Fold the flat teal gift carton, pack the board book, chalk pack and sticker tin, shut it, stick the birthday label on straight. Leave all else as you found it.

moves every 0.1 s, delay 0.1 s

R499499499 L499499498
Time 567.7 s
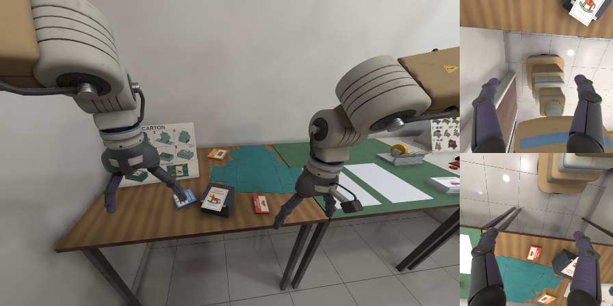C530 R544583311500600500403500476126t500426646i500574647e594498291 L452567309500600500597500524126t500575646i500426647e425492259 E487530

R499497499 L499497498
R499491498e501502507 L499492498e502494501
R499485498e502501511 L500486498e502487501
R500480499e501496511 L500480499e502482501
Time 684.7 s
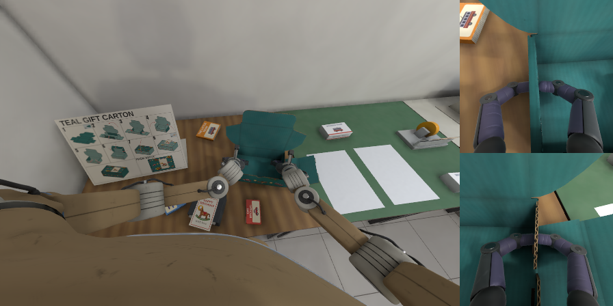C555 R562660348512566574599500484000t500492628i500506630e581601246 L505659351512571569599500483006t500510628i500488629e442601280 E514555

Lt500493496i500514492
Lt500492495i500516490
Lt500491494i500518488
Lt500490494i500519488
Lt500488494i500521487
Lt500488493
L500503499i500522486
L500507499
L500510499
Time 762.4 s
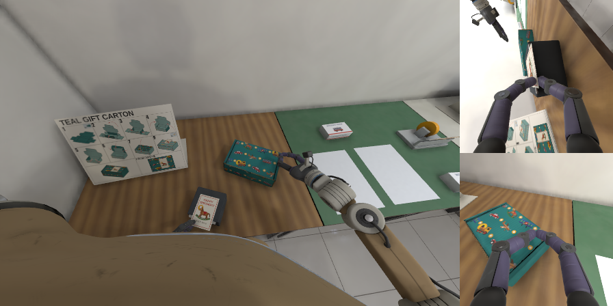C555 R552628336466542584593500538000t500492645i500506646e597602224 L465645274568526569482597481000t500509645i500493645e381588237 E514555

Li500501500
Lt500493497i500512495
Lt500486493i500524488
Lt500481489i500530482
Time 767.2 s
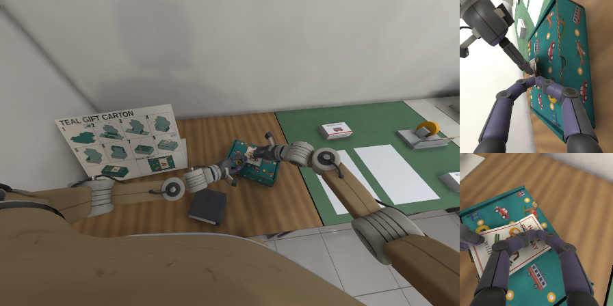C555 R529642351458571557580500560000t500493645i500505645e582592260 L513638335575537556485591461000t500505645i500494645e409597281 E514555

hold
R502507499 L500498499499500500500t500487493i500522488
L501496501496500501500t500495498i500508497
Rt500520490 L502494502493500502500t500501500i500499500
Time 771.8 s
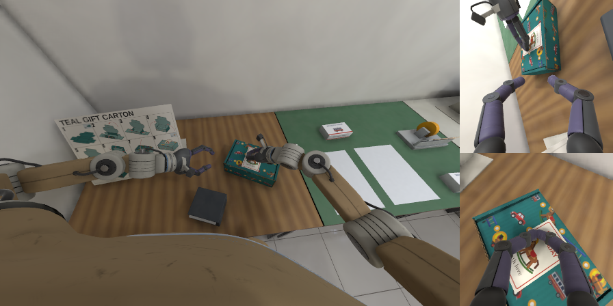C555 R522642350458572556580500560000t500495645i500505646e578593260 L478626328571556543476576440039t500528646i500472647e377575278 E514555

R531501499
R533501488
R519502477
R503502470
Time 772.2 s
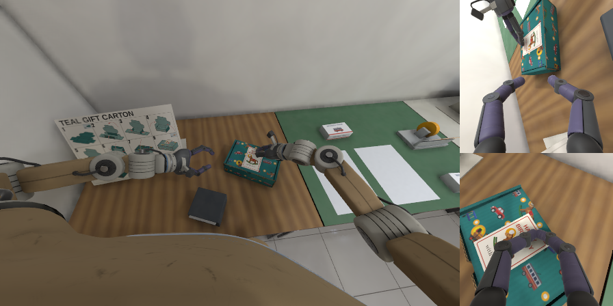C555 R533642351458572556580500560000t500495645i500505646e585591259 L478626328571556543476576440039t500528647i500472647e377574277 E514555

R492502465
R488502464
R488501464i500470481
R491497466
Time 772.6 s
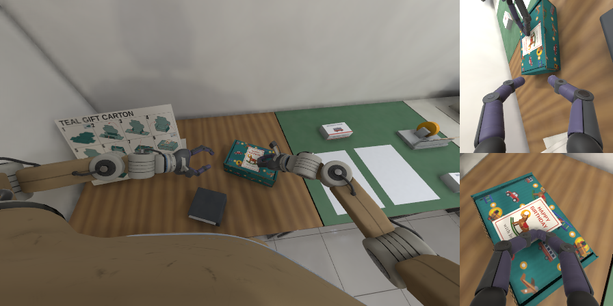C555 R532643338459572556580499560000t500495645i500505646e588598249 L478626328571556543476576440039t500528646i500472647e377574278 E514555

R503481472500505500500t500513492i500478487e509505482
R516465477500511501500t500502498i500494496e512503484
R526465476501520501500t500486500i500513500e510505476
R529472475502526500500t500493501i500508501e508506469
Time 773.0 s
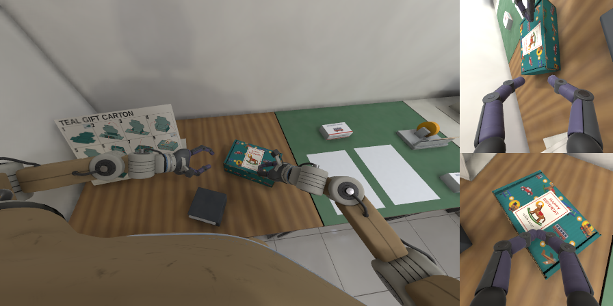C555 R533635326463571559585500553000t500494645i500505646e592601240 L478626328571556543476576440039t500528647i500472647e377574278 E514555

R524479477502523500500t500483501i500518501e510502475
R518484482501517501500t500485501i500517501e520494490
R515486486501515501500t500488500e533483507
R514487487501514500500e543468526
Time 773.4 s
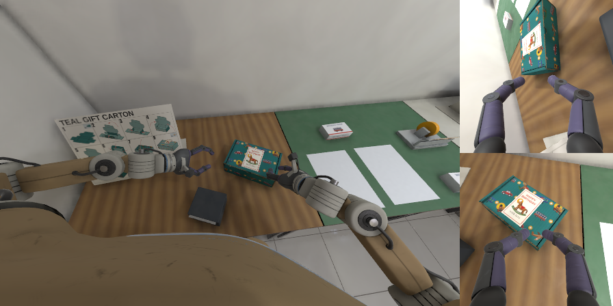C555 R543626318483570569597500524027t500477646i500521647e597601230 L478626328571556543476577440039t500528646i500472647e377574278 E514555

R512493489500510500500e533471525
R507498494i500501500e514487511
R501500497500501500500e502499501
Re498503499
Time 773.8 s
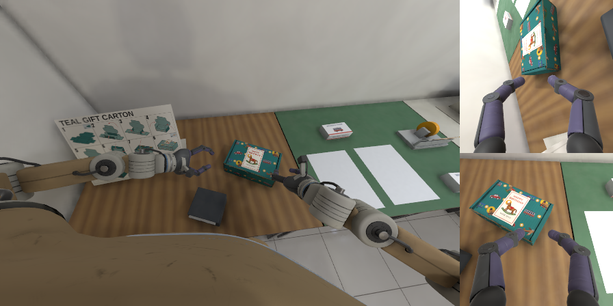C555 R548623314493569572599500510040t500472646i500528647e610591238 L478626328571556543476576440039t500528647i500472647e376574278 E514555

hold
hold
hold
hold
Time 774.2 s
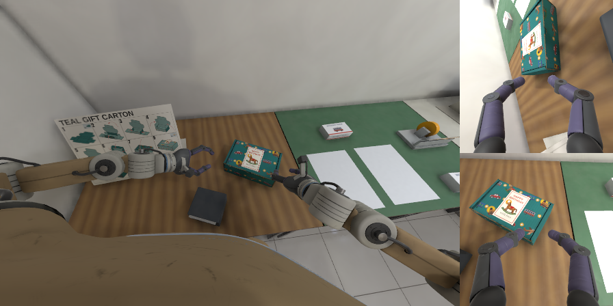C555 R548623314493569572600500510040t500472646i500528647e610591238 L478626328571556543476576440039t500528647i500472647e376574278 E514555

R500499498
hold
hold
hold
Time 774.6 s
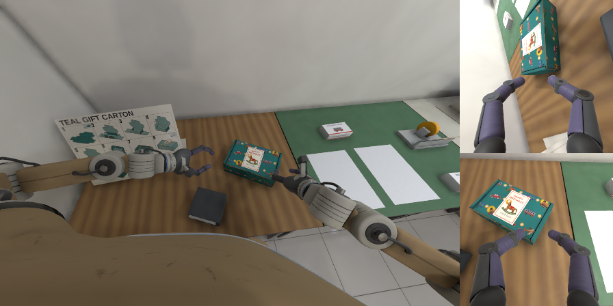C555 R548623314493569572600500510040t500472646i500528647e610591238 L478626328571556543476576440039t500528647i500472647e376574278 E514555

hold
hold
hold
hold
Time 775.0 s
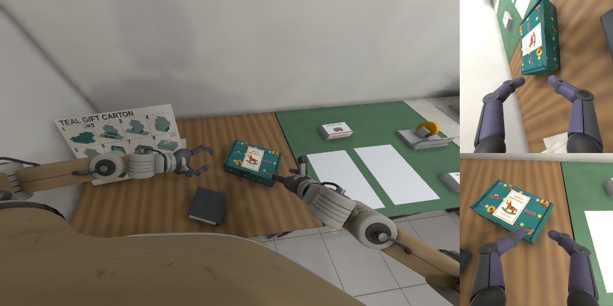C555 R548623314493569572600500510040t500472646i500528647e610591238 L478626328571556543476576440039t500528647i500472647e376574278 E514555

done
